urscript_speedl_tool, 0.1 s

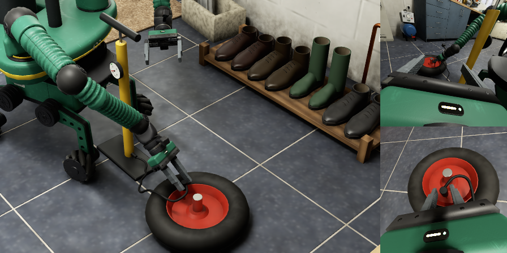R -17 1484 1558, 59 72 -36, -52 0 -85, 37. L -96 1237 1966, 3 19 -98, -100 9 -2, 110. Camera 1606, 0 62 78, 100 0 0

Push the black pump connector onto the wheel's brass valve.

speedl(in_tool([0.000, 0.001, 0.000, 0.00, 0.00, 0.00]), a=5) # right
rq_move(156) # right
speedl(in_tool([0.000, 0.001, 0.000, 0.00, 0.00, 0.00]), a=5) # left
rq_move(0) # left
